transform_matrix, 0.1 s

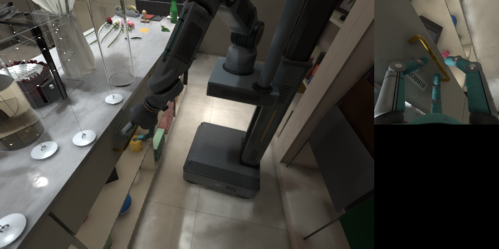R 375 555 72, 49 5 -87, -51 82 -25, 40, tips 0 -29 147, 24 14 147, -24 14 147. Camera 83 962 559, 17 -72 -68, -96 -28 5
matrix: -0.704 -0.511 0.494 0.375 -0.565 0.824 0.046 0.555 -0.430 -0.247 -0.868 0.072; gripper: 0.040; thumb: 0.000 -0.029 0.147; index: 0.024 0.014 0.147; middle: -0.024 0.014 0.147

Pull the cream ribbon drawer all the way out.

matrix: -0.703 -0.511 0.495 0.386 -0.565 0.823 0.047 0.556 -0.432 -0.246 -0.868 0.055; gripper: 0.034; thumb: 0.000 -0.024 0.147; index: 0.019 0.011 0.147; middle: -0.019 0.011 0.147
